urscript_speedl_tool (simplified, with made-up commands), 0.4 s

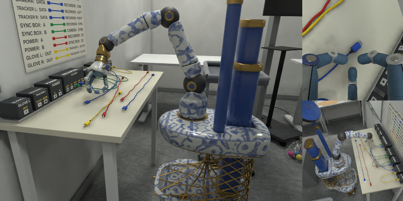R -274 315 960, -22 81 -54, -96 -29 -4, 22, tips 0 -19 133, 17 10 133, -17 10 133. Base. Camera 1156, 0 35 94, 100 -1 0

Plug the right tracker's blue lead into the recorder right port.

speedl(in_tool([0.010, 0.004, 0.028, 0.00, 0.00, 0.00]), a=5)
rq_move(214)
set_thumb([0.000, 0.000, 0.000])
set_index([0.000, 0.000, 0.000])
set_middle([0.000, 0.000, 0.000])
set_base([0.000, 0.000, 0.000])
